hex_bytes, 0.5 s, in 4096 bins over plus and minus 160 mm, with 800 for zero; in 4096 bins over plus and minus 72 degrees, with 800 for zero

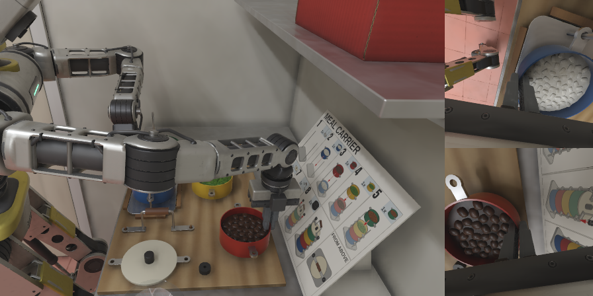R 137 540 576, 0 100 -1, 99 0 13, 4. L -235 530 728, 1 100 0, 99 -1 13, 4. Base. Camera 599, 2 50 87, 100 -4 0

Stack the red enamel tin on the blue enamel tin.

800800800800800800FFF8088017C78097FF800D05800800800
